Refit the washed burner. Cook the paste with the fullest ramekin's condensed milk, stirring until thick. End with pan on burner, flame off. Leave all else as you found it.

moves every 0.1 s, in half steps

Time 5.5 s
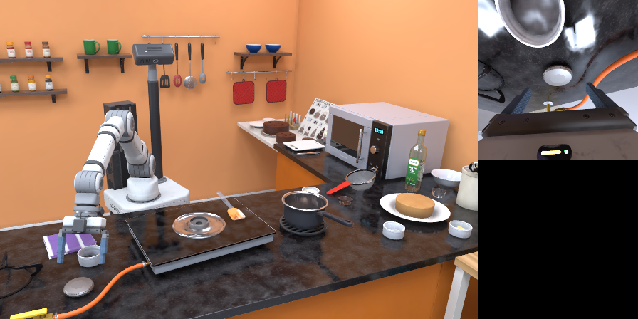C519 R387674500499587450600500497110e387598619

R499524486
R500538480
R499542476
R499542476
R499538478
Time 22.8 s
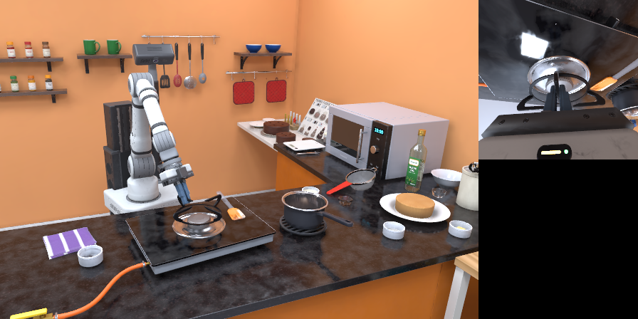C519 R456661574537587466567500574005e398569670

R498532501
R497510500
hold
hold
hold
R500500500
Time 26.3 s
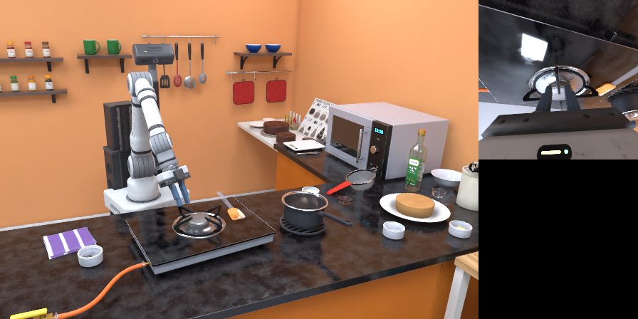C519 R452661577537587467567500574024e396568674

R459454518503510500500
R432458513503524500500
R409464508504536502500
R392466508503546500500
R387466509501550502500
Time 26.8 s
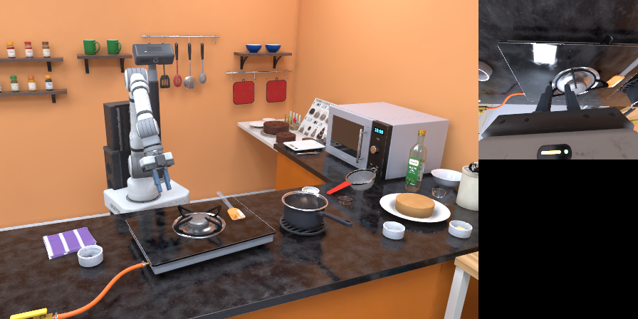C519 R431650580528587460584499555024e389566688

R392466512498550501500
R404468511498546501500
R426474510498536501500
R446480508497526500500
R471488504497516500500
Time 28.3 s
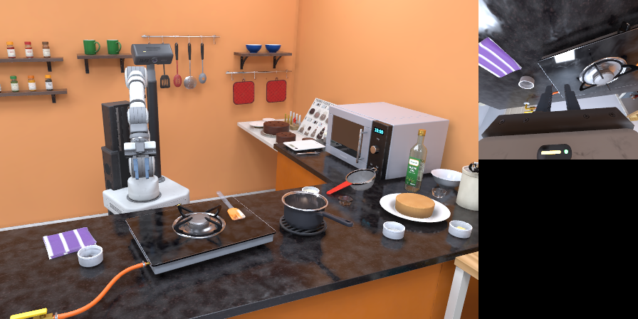C519 R415642586513586451597500525024e385566702

B498500565
R501500502 B498500574
B498500583
R500500500500498500500 B499500592
B498500599
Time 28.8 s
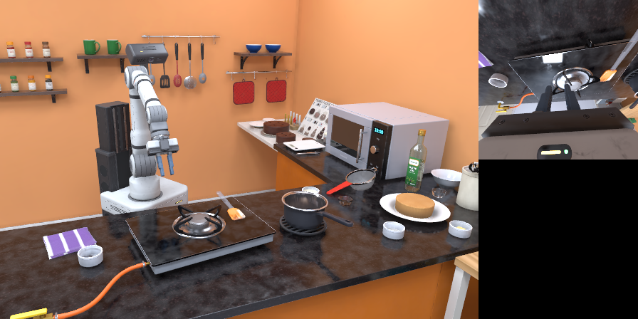C519 R438642597523586455590500544024e385566704

R501500502 B498500606
B498501610
B498501612
B496499618
B498501620
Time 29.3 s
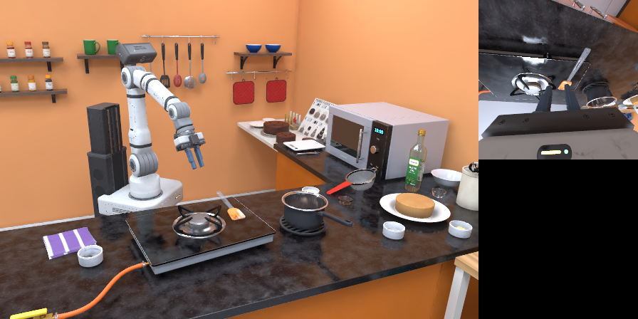C519 R464641620535586464572499569024e383566707

B500503618
B496497610
B496500608
B498503604
B495498599
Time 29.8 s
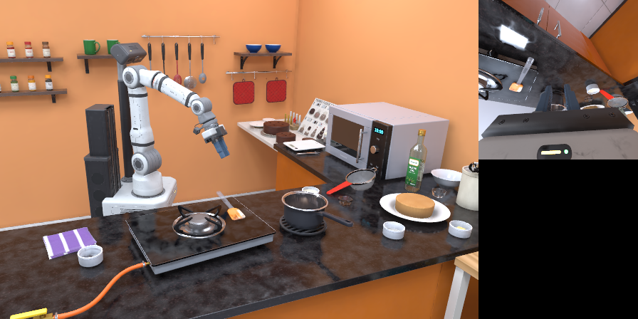C519 R487642654544587477547500589024e381566710

B497501595
B498503591
B496498584
R492498486 B498502578
B499502572
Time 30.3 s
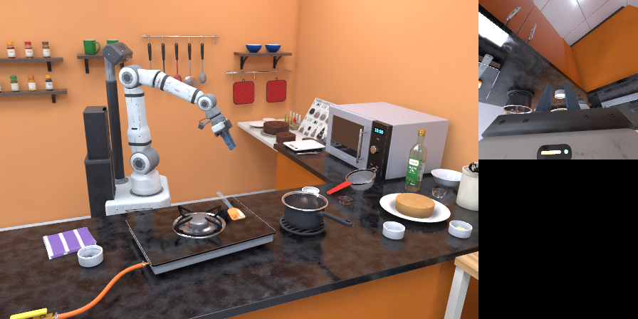C519 R495642684549587488524500597024e379566712

B498499563
B499501556
R503500508 B499501548
B498500539
R498498494 B499501529
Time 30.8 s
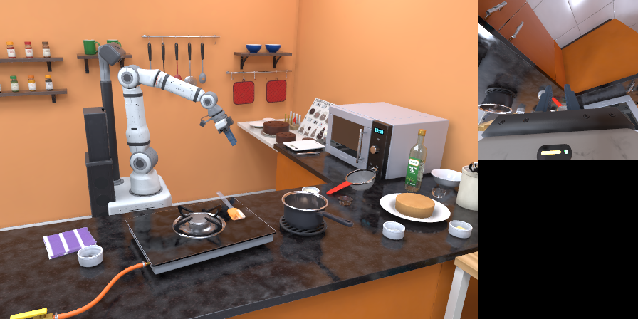C519 R497641698550586495511499599024e378566712

B499501519
R500500497500502500500 B502501512
R499500496 B507501508
B512501505
B517500503
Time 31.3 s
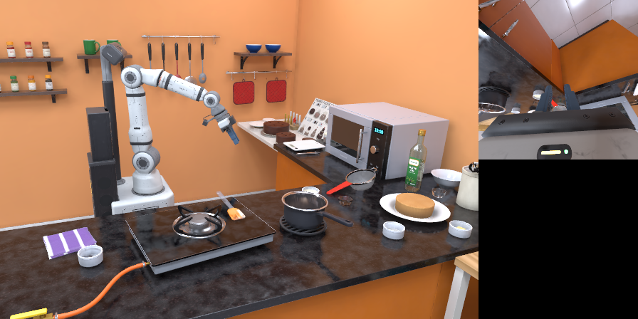C519 R500642703550586496509500600024e380566714

B523500500
B528500499
B533500498
B537500497
B541499498
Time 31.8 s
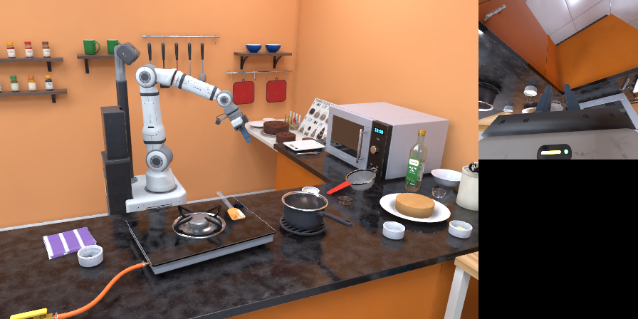C519 R516642711550586496509500600024e395566720

B545499498
B549499498
B552499498
B554499498
B556499498
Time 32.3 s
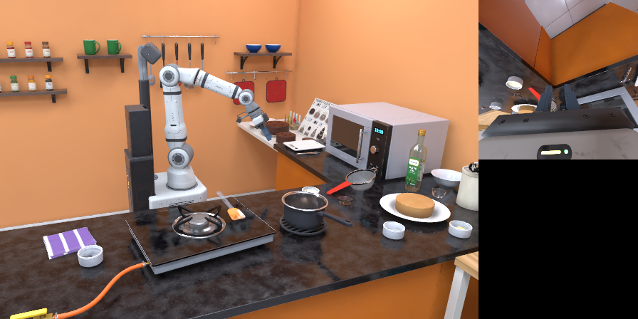C519 R542642722550586496509500600024e420566731

B558499499
B559499499
B559499499
B558499499
B558499500
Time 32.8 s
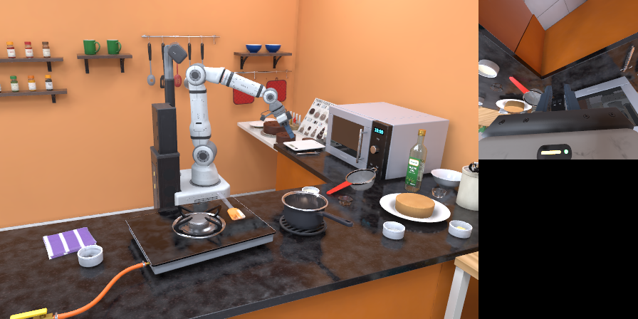C519 R571642734550586496509500600024e449566743

B557499500
B555499500
B553499500
B550499500
B547499501
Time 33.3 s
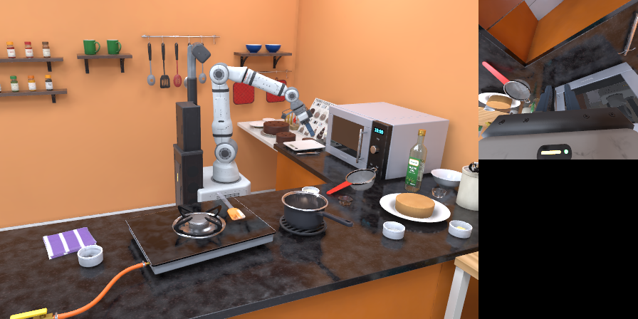C519 R598642745550587496509500600024e476566755

B543499501
B539499502
B535499502
B531499502
B526499502
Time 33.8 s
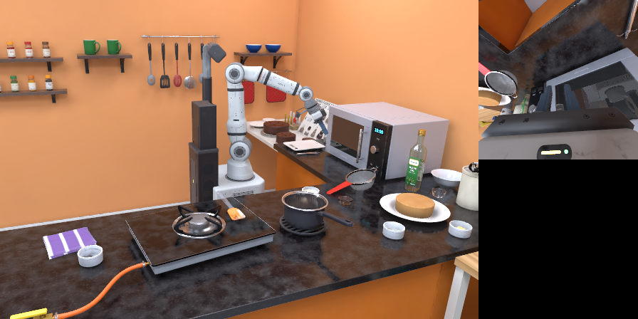C519 R616642753550586496509500600024e495566763

B520499502
B515499503
B510499503
hold
B501499499
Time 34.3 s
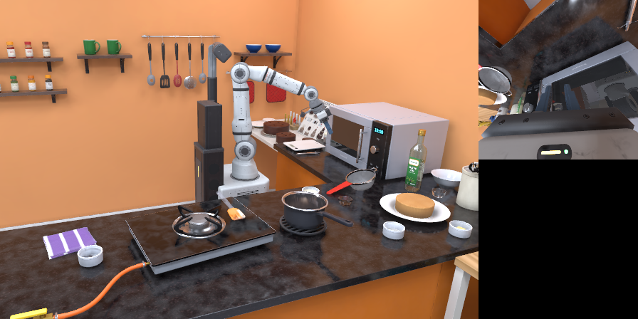C519 R621642755550586496509500600024e502566766

B500499493
B499499484
B499499471
R499500498 B500499459
B500499448
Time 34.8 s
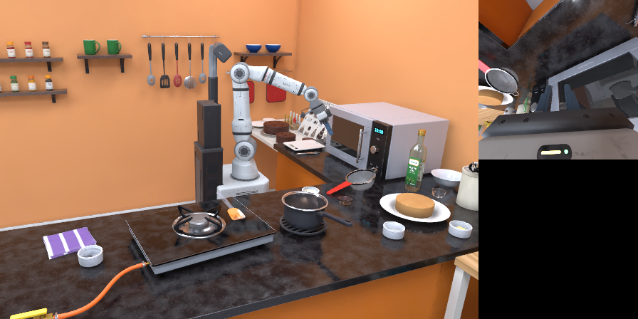C519 R621642748550586493514500599024e502566766

R500500497 B500499439
B500499431
B500499423
B499499415
B499499408
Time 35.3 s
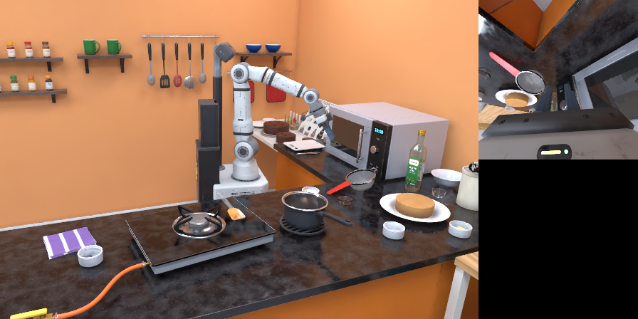C519 R617642725548586484533500594024e503566765

R499500498 B499498401
B499498395
B499498389
B500497386
B500498383
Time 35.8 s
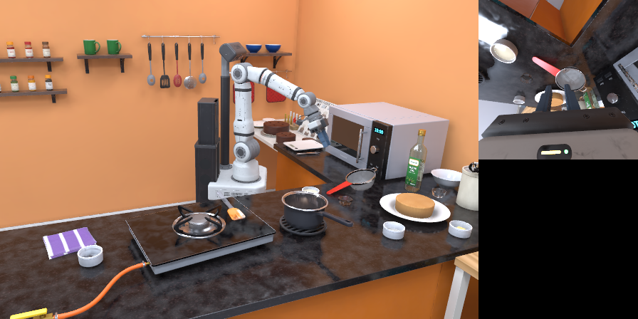C519 R603642692541587471558500582024e505566763

R500500500 B499499381
B501496380
B501497383
B497500387
B500496391
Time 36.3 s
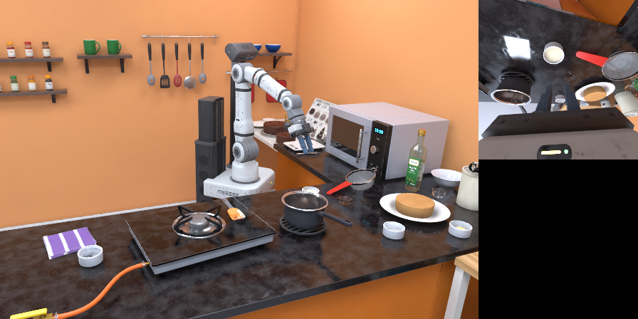C519 R575641663530586459581500558024e506566761

B500496394
B498499397
B500495402
B500495408
B498498414
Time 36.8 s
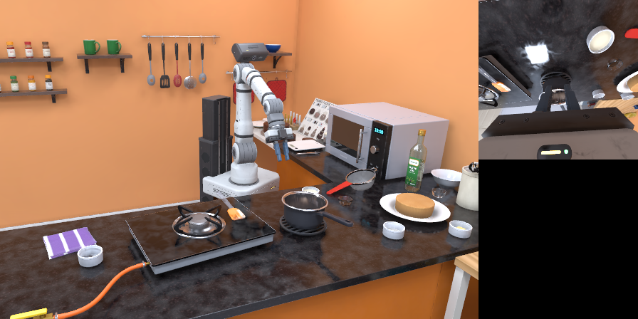C519 R545642644517586453594500533024e506566758

B499495421
R500506490 B498495428
B497496434
B498494441
B497495449
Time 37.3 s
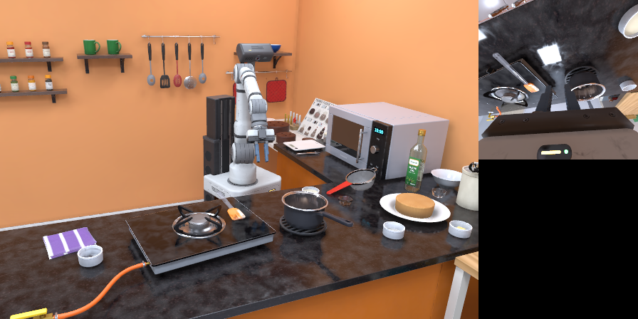C519 R524642636508587451599500515024e506566756

B497495456
B497494465
R500502497 B497494474
hold
R501498502
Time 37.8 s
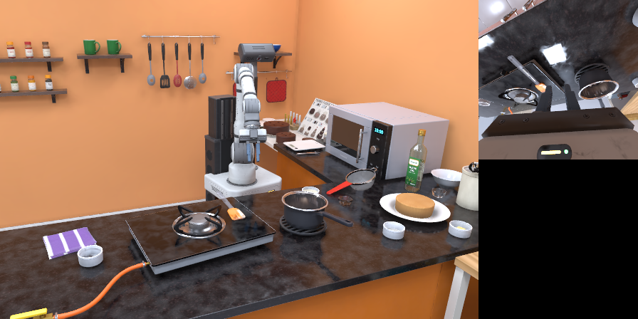C519 R516642636505586450600500509024e506566756

R503502498
R503500500
hold
hold
hold
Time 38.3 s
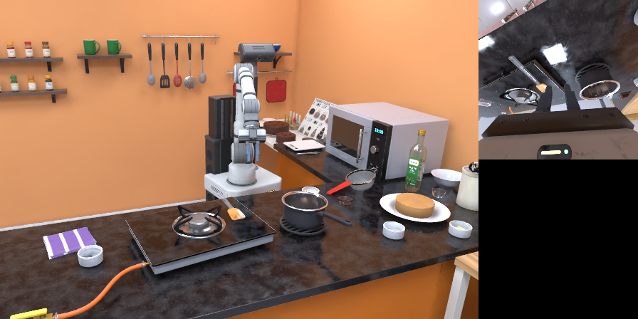C519 R515642636504586450600500508024e506566756

B500500500
B505500500
B516500500
B527500501
B533501505
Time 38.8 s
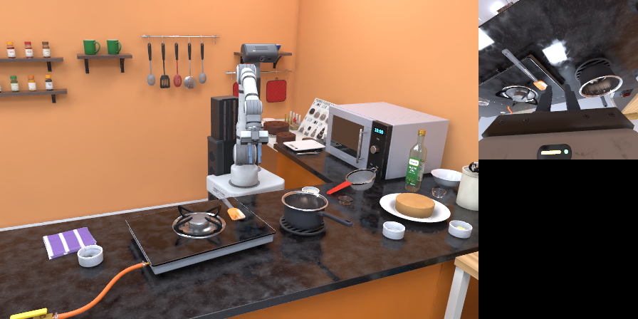C519 R519642628504586450600500507024e509566750

B532502506
B524502506
B511502506
hold
hold
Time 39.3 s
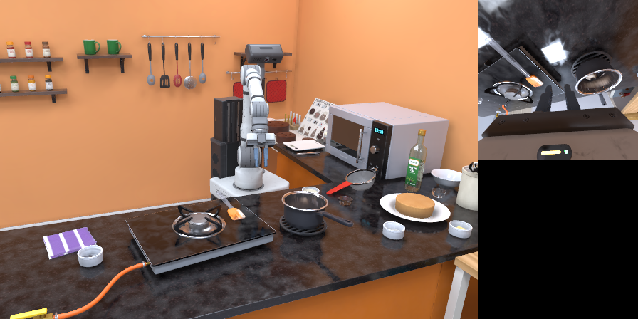C519 R523642622504586450600500508024e514566741

hold
hold
hold
hold
hold
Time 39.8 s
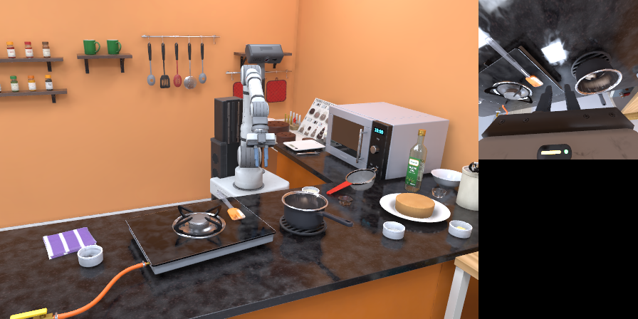C519 R523642621504586450600500508024e514566741

R505512494509494508520 B500500500
R509524486516488518500
R514534472521484529500
R515536467526482538500
R518532454526482545500
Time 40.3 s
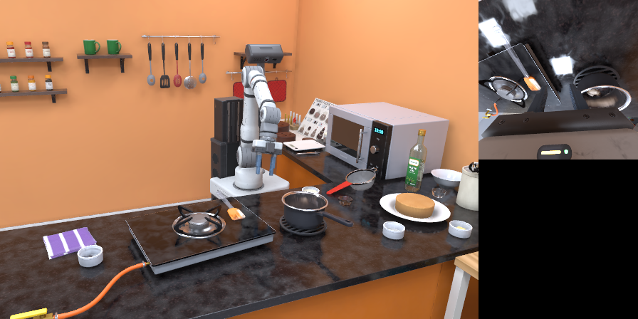C519 R526649615487593466595521522044e516566726

R520526443522482551500
R524516435516484555500
R529506429510486557500
R541498420504488556500
R553492416497488557500
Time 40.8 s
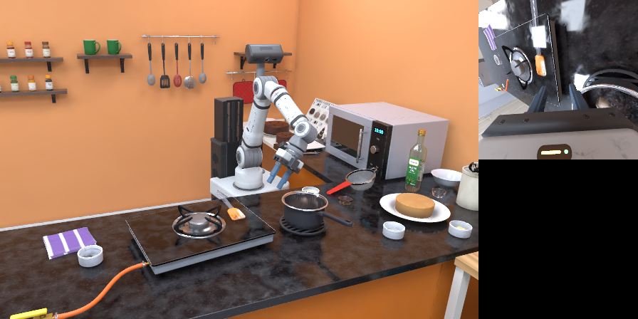C519 R535651596445579472568562539044e530574696

R565486417489490556500
R578480420484492552500
R590478426478492548500
R597478436475492543500
R604478448471494539500
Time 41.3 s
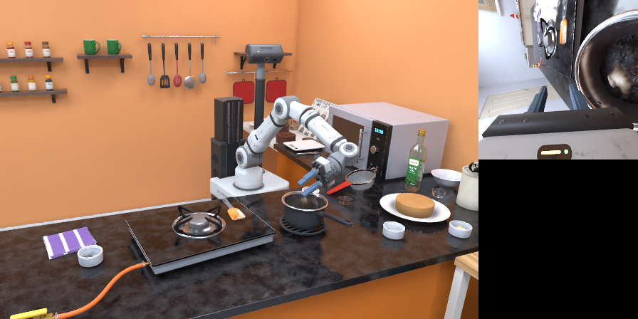C519 R559646576420540456530591528044e552592676

R608480458467494532500
R612482467463494527500
R612484477462496523500
R605494484463498517500
R588508492465498513500
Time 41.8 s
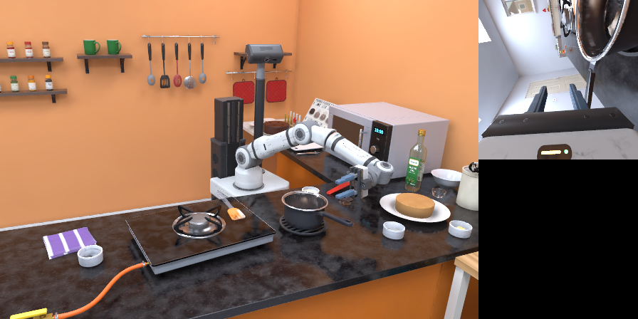C519 R589643569416505446508600496044e574617668

R550526493478498507500
R511538492490498503500
R492526493
hold
hold
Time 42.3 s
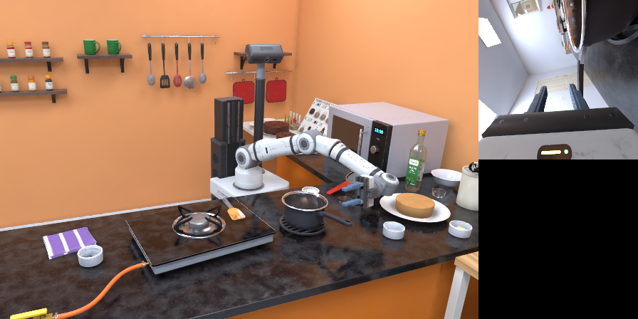C519 R592649568416499445506599488044e579627666

hold
hold
hold
R499516498
R496536498
R492554493
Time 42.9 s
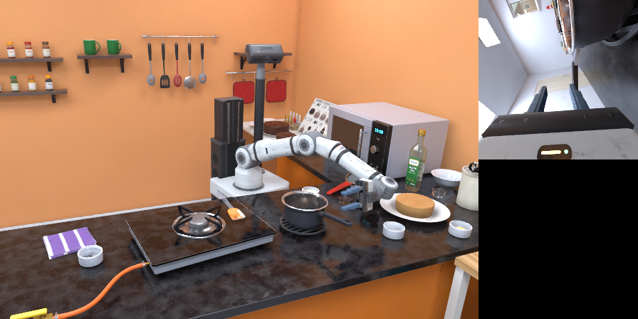C519 R592654567416499445506599488044e579628665

R484558489
R465548476
R448528466
R444514464
R450506470
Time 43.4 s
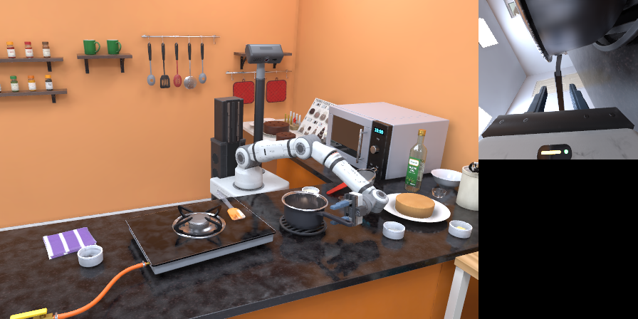C519 R580664560416499445506599488044e575630660

R462502476
R473500483
R486500491
hold
hold
hold
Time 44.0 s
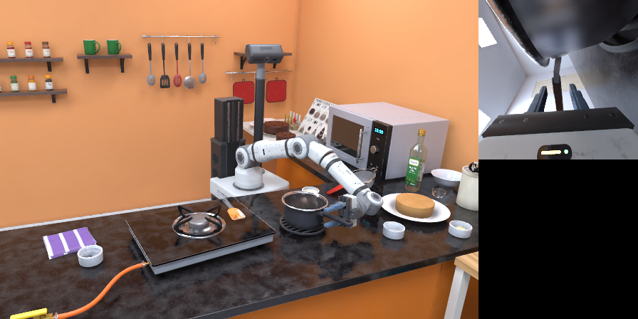C519 R575664557416499445506599489044e572630658

R500500500500500500460
R500500500500500500460
R500500500500500500460
hold
R500498500500500500465
hold
